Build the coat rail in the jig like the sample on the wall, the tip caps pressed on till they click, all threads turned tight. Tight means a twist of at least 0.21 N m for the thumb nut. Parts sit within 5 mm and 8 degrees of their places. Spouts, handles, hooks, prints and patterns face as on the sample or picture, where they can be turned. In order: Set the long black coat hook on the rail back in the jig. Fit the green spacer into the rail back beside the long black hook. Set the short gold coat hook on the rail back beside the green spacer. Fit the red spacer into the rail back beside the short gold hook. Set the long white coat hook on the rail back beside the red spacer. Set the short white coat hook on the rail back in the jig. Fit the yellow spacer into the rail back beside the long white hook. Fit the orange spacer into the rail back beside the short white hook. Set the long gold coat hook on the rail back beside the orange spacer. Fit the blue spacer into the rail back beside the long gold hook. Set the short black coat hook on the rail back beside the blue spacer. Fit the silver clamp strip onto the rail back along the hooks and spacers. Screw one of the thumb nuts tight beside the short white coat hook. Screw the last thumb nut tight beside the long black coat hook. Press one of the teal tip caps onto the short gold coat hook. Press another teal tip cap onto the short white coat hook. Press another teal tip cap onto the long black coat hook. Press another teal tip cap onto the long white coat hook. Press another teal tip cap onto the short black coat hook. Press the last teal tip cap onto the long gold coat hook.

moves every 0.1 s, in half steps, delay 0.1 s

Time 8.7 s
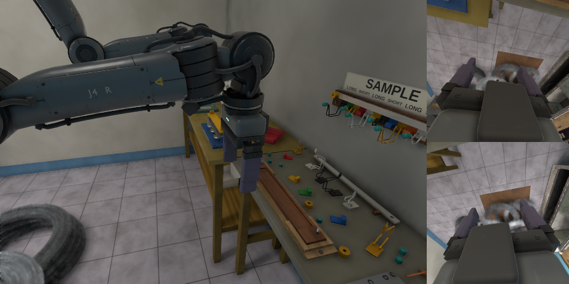C528 R515566343500600500524500403094e429523317 L493563458500600500524500403094e408520434

hold
B500500502
B502500508
B504499517
B505499526
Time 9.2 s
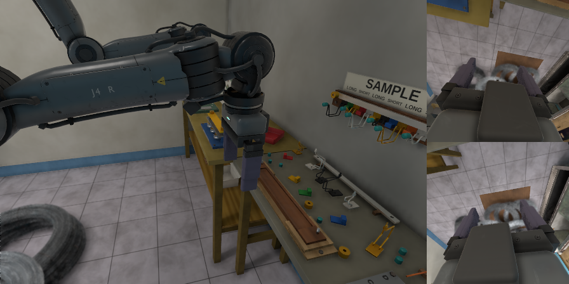C528 R516566346500600500526500404094e431523318 L491563460500600500526500404094e407520434

B507499534
B509498541
B510498549
B511498555
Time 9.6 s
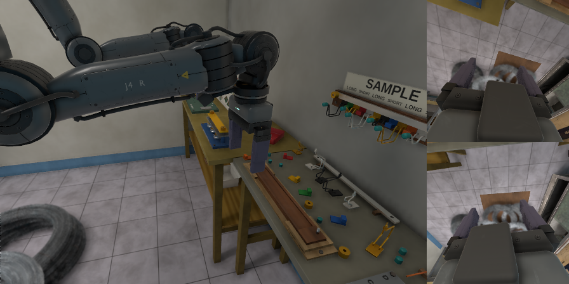C528 R522566363500600500538500408094e441523325 L483563473500600500538500408094e402520437

B513498561
B514498566
B515498571
B516498575
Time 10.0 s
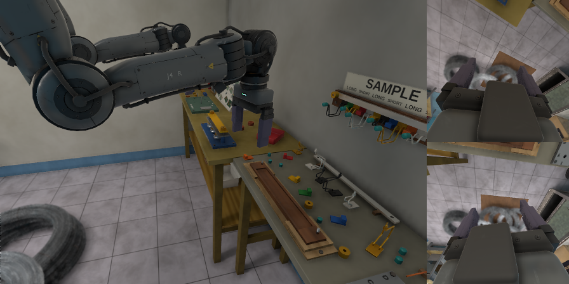C528 R526566392500600500556500417094e455523338 L466563492500600500556500417094e395520440

B516498577
B516498579
B517498580
B517497581
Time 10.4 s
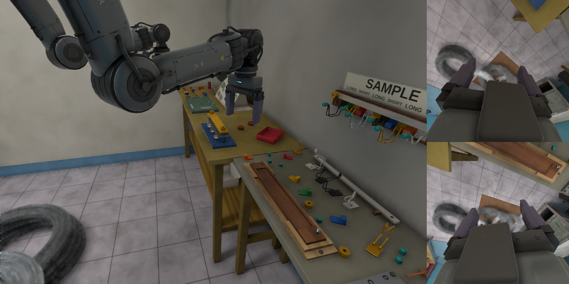C528 R524566426500600500574500433094e467523357 L441563509500600500574500433094e385520441

B517497580
B516498579
B516498576
B515498573
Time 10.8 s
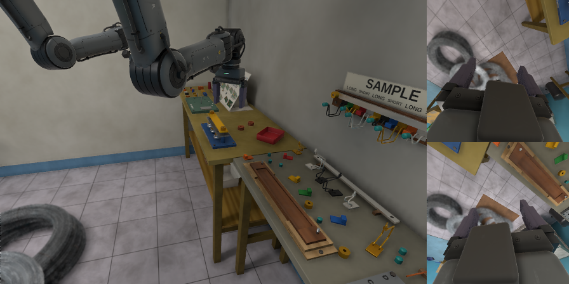C528 R513566460500600500588500453094e475523378 L413563520500600500588500453094e375520440

B514498568
B513498563
B512498558
B511498552
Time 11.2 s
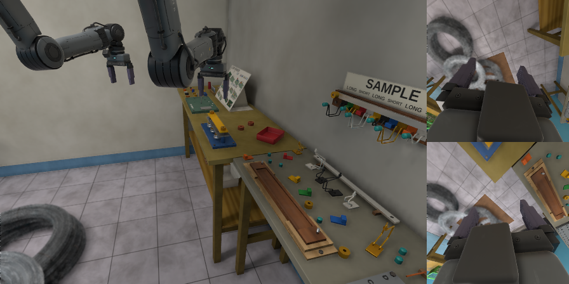C528 R499566484500600500596500472094e478523397 L389563523500600500596500472094e367520438

B510498544
B508499536
B506499529
B504500522
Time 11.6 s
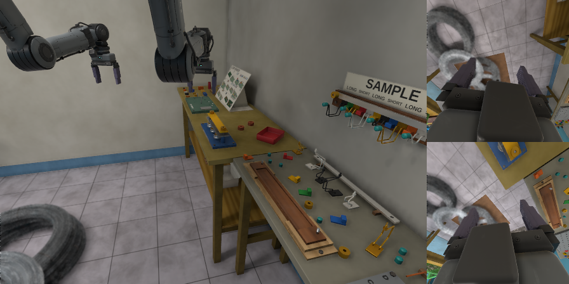C528 R488566497500600500599500483094e478523408 L374563523500600500599500483094e362520436

B502501513
hold
hold
hold
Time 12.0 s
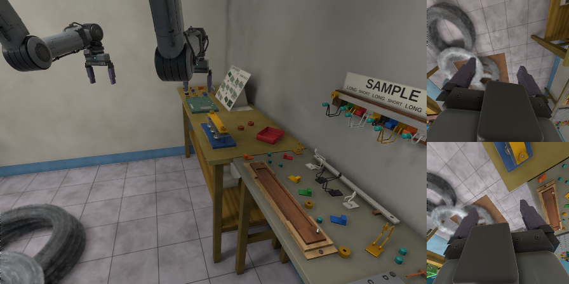C528 R486566499500600500599500485094e477523410 L371563523500600500599500485094e361520435

hold
hold
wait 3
R505504489501502496460
R510510476501504490460
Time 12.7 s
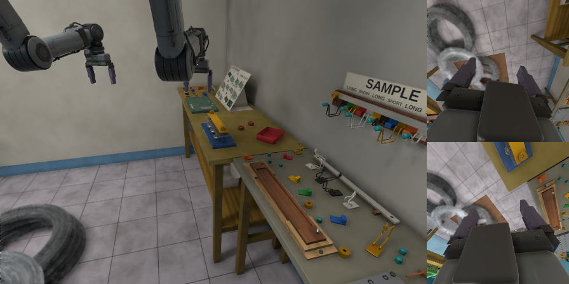C528 R486566499501600500599499485094e477523409 L371563523500600500599500485094e361520435

R517524453503506484460
R526536435505510476460
R536544417506512473460
R547546410509514471463
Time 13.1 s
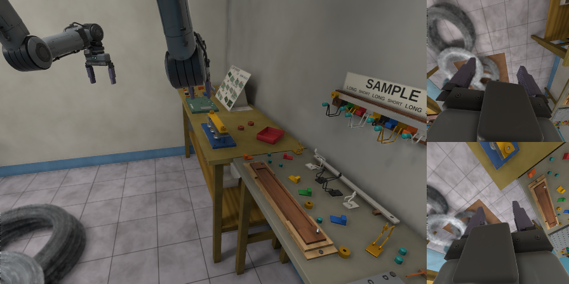C528 R492573485518598503596483478049e490524393 L371563523500600500599500485094e361520435

R560538408510516476500
R574526410512516483500
R587516416512516487500
R594508420511516493500
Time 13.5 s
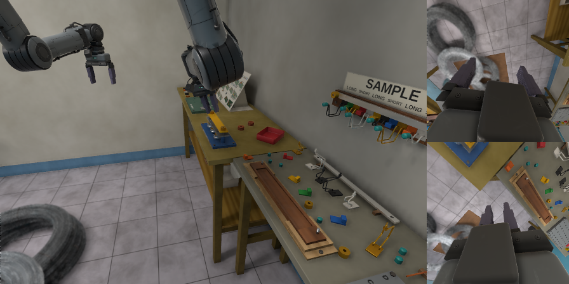C528 R507580465533594508589472464026e507517373 L371563523500600500599500485094e361520435

R600498426509516497500
R601494431511516499500
R607492433510518501500
R609490433510518501500
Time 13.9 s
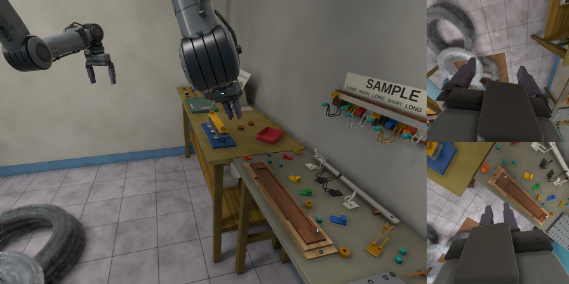C528 R530579449535593511583475451026e494515355 L371563523500600500599500485094e361520435

R610486436510516503500
R612484436509516505500
R609488440511516505500
R604492442509516505500
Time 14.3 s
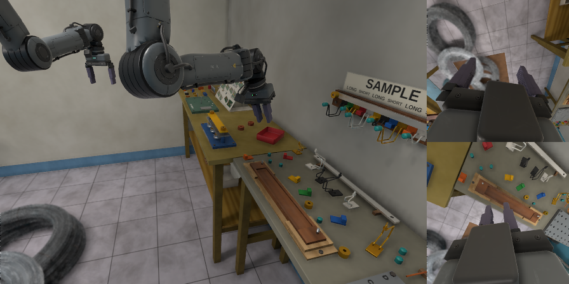C528 R555576435533593514577482439026e469522367 L371563523500600500599500485094e361520435

R588494452506514506500
R572496464505510506500
R549500477505506504500
R529500488
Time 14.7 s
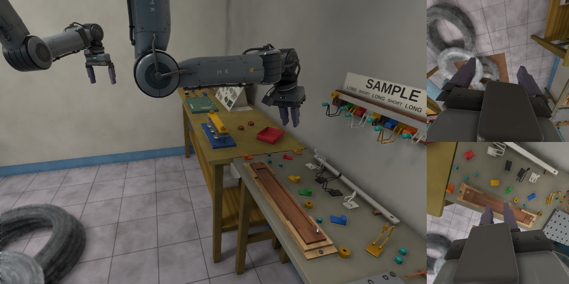C528 R571575426531594516573488432026e471525385 L371563523500600500599500485094e361520435

R512500495500502500500
hold
hold
hold
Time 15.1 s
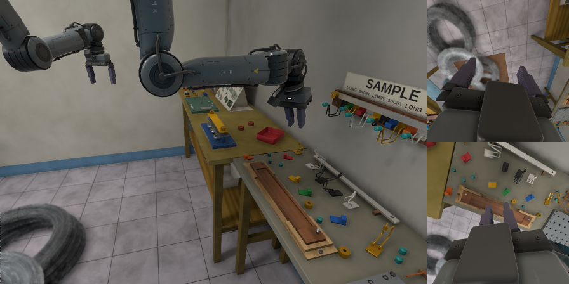C528 R572575425531594516572488432026e472525385 L371563523500600500599500485094e361520435

hold
R500498500 L500504500
Re502510507 L500508500e500510500
Re500518513 L500516500e500518500
Re498524518 L500520500e502522501
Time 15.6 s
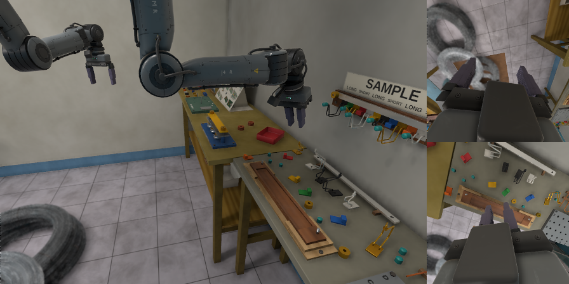C528 R573575425531594516572488432026e472527386 L371564523500600500599500485094e361522435

R499498502e497526522 L500524500e502526501
R499498502e498532527 L500530500e500530500
Re499534529 L500534500e500536500
Re500536534 L500538500e500538500
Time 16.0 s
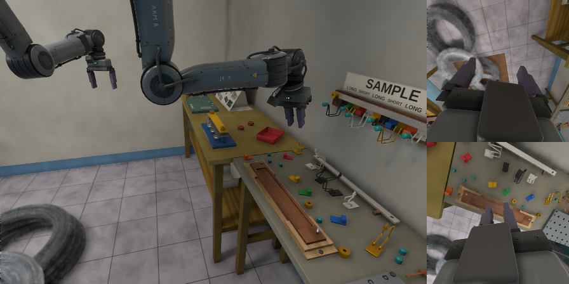C528 R572575425531594516572488432026e471534392 L371570523500600500599500485094e361529435

Re501536536 L500540500e500540500
Re501538538 L500540500e500540500
Re501538538 L500540500e500542500
Re503538539 L500540500e500542500
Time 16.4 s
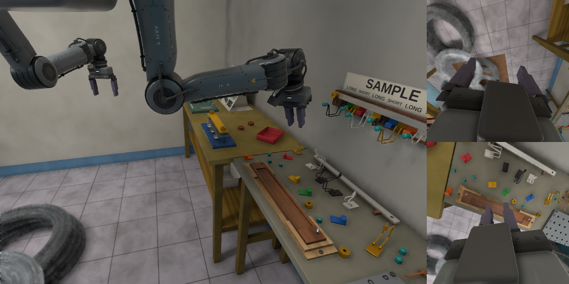C528 R572575425531594516572488432026e471542400 L371579523500600500599500485094e361538435

Re504534535 L500538500e500540500
Re506530529 L500534500e500536500
Re505528525 L500532500e502532501
R500502500e506524521 L500528500e502528501
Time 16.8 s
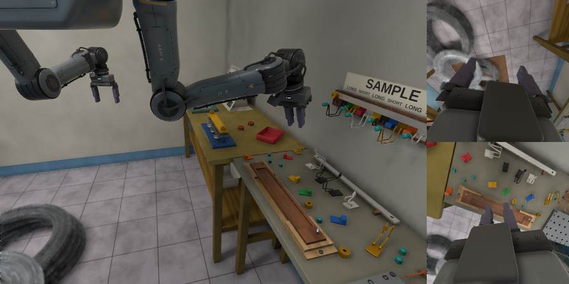C528 R572574426531594516572488432026e472549407 L371588523500600500599500485094e361546435

Re505518516 L500522500e500522500
L500516500e500516500
L500512500e500510500
hold
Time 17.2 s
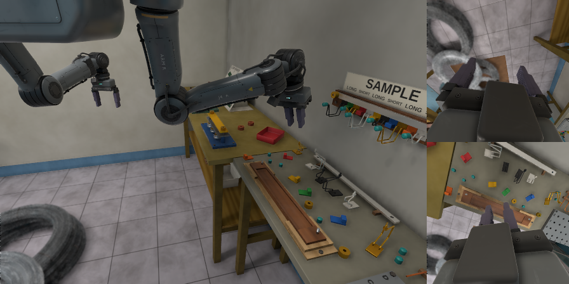C528 R572575425531594516572488432026e473553410 L371592523500600500599500485094e361550435

hold
hold
hold
R512506495501502503500
R529510488503504503500
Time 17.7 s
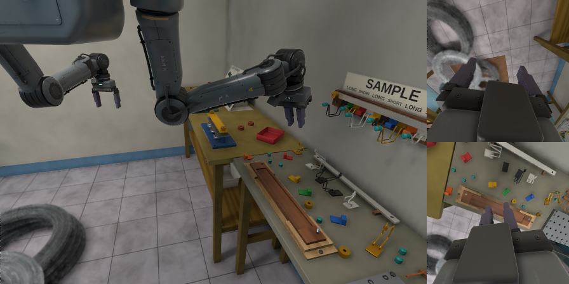C528 R573575425531594516572488432026e474552410 L371592523500600500599500485094e361550435

R553514479505506504500
R572522470505510506500
R592534468505512506500
R601548466507512504500
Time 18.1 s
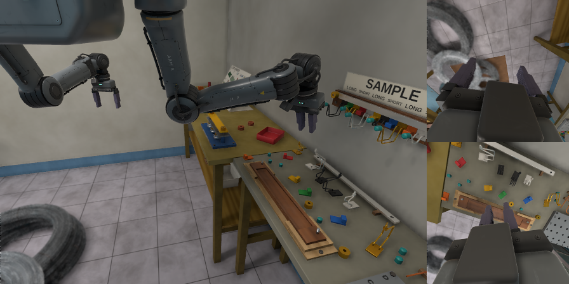C528 R586579420528594518568493427026e488551410 L371592523500600500599500485094e361550435

R596566473507512504500
R586582485505510504500
R573592493503508503500
R560596502
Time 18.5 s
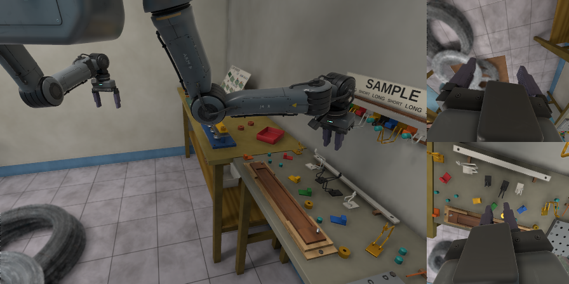C528 R606595416526595520562499422026e505548400 L371592523500600500599500485094e361550435

R546588508500502500500
R531572508500502500500
R519550506
R511530504
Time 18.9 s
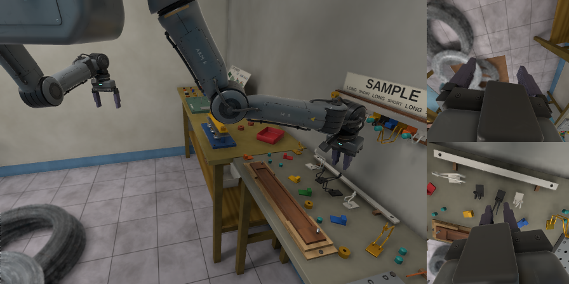C528 R615612417525595520561500421026e515544395 L371592523500600500599500485094e361550435

R506514502
hold
R498502499500502500500
hold
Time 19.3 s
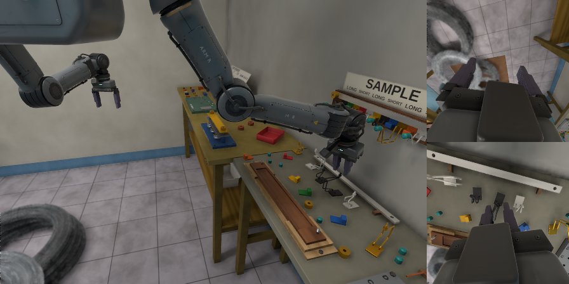C528 R617615417526595520561500421026e516544395 L371592523500600500599500485094e361550435

hold
hold
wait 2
R501506503
R505514506
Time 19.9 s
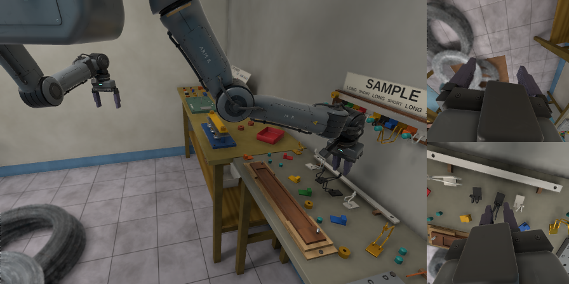C528 R617616417526595519560500420026e516544395 L371592523500600500599500485094e361550435

R506522506
R506524506
R507520504
R505516504501500498474
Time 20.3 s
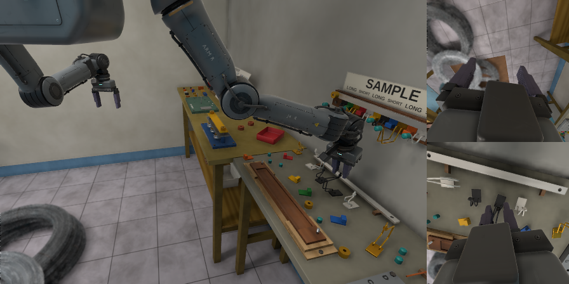C528 R618620418526595519560500420026e519542395 L371592523500600500599500485094e361550435

hold
hold
hold
hold
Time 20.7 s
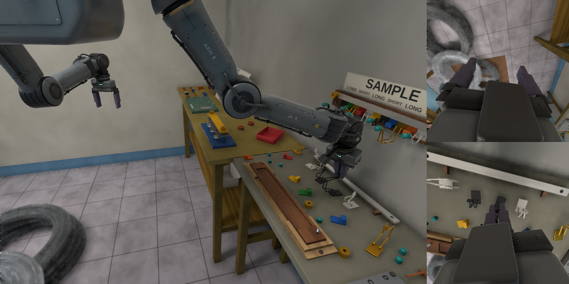C528 R618621419526594520560500420010e519542395 L371592523500600500599500485094e361550435

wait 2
R498490499
R493476502
R472468510500498500500
R443466520499498497500
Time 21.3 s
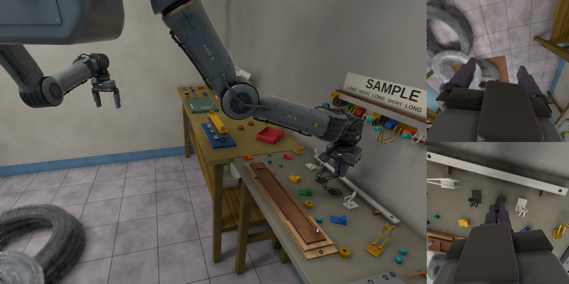C528 R617618419526594520560500420010e515544395 L371592523500600500599500485094e361550435

R413470530497498495500
R394474538497496495500
R386478542499496496500
R385482546500496494500
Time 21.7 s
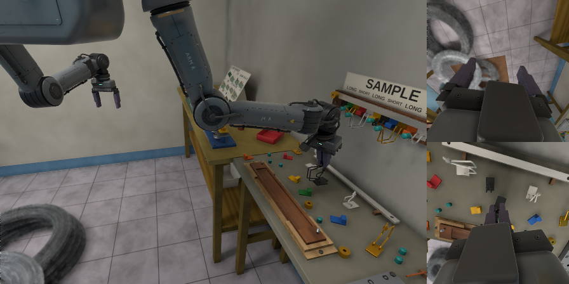C528 R597611426529594518562496422010e491553395 L371592523500600500599500485094e361550435

R385490548500494494500
R386498550502492494500
R389502554504492495500
R397508554506494495500
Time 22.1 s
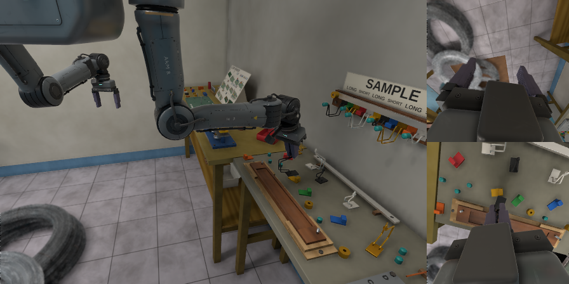C528 R572609437533592520565493425010e470555386 L371592523500600500599500485094e361550435

R414512547505494497500
R432512537505494497500e464494474
R455512524e476496484
R475512513501498498500e490498491
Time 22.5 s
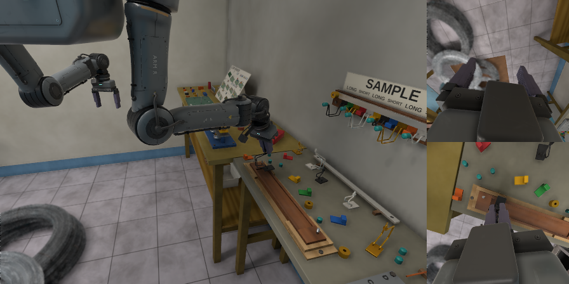C528 R554612446534591525568494427010e462553379 L371592523500600500599500485094e361550435

R490508505500498500500e497498497
hold
hold
hold
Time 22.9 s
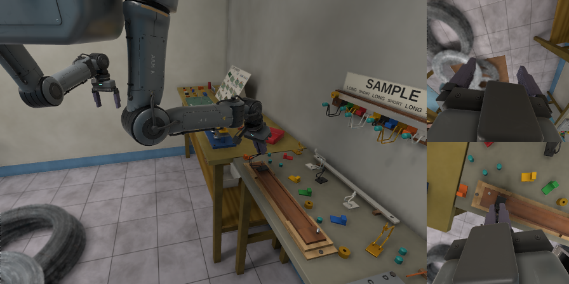C528 R552613447534590526569494428010e461553379 L371592523500600500599500485094e361550435

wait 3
R500502500501500498500
R500504500503500499500
R501508498503500499500
R500510500
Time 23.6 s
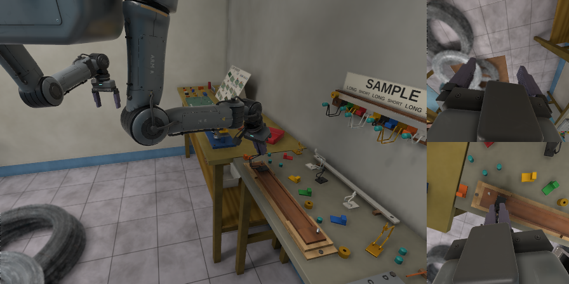C528 R552614447535590527569495428010e461553379 L371592523500600500599500485094e361550435

R498506499
R498502499499500502500
R504504501497500510500
R511504505495500517500
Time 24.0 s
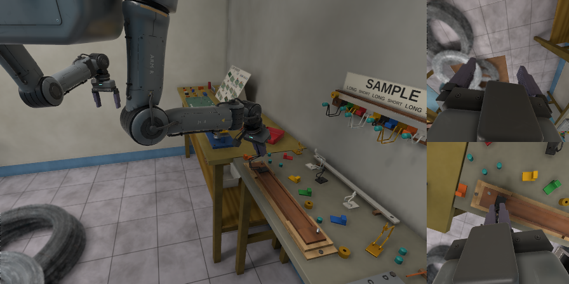C528 R552616447532591526569496428010e461553380 L371592523500600500599500485094e361550435

R513502506495500515500
R509502505499500510500
R504502501500500506500
R500500500499500502500
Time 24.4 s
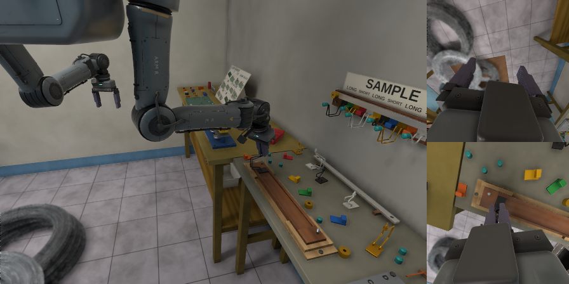C528 R554616448524594524569501428010e464554388 L371592523500600500599500485094e361550435

hold
R500500500
R502500501500500500517
hold
R500500500
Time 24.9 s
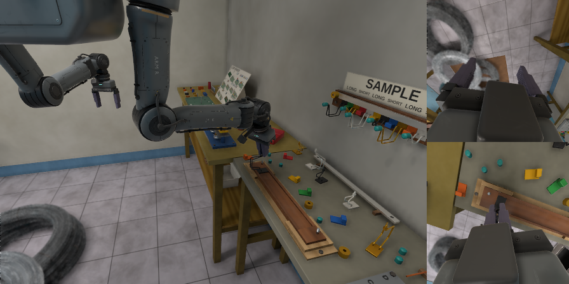C528 R554616448524594524569501428010e465554387 L371592523500600500599500485094e361550435

hold
hold
hold
R500498500
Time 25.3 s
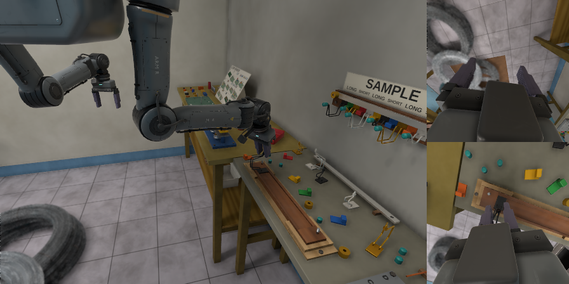C528 R554616448524594524569501428027e465554387 L371592523500600500599500485094e361550435

R497488497
R496476492
R500472485497496501500
R510474476493492502500
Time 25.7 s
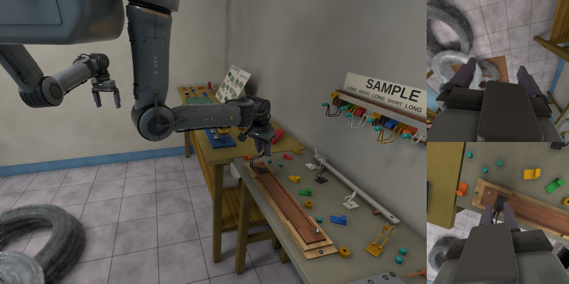C528 R553613447524594524569500428027e463554388 L371592523500600500599500485094e361550435

R533484460489484503500
R557496444484474505500
R576506436479466508500
R588512433478464510500
